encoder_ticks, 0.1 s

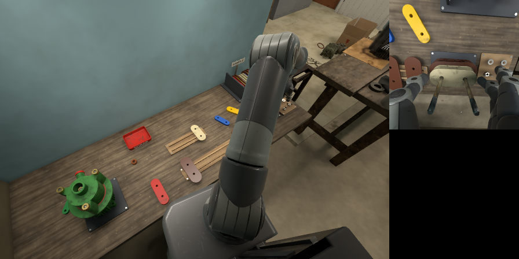R joints 38 54 -23 74 4 66 -3, 478 -530 120, 0 -1 -100, 19 -98 1, 114, tips 0 -71 176, 30 99 175, 0 66 178, -30 100 174. Torso joints 794. Base. Head -23 55. Camera 7 128 853, 53 -22 -82, -39 -92 0
2477,2657,1782,2889,2095,2798,2008,114,0,-71,176,30,99,175,0,66,178,-30,100,174,794,0,0,2048,1788,2673

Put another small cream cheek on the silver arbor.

2476,2649,1779,2885,2087,2812,2006,118,0,-74,177,30,101,174,0,69,178,-30,102,173,794,0,0,2048,1788,2673
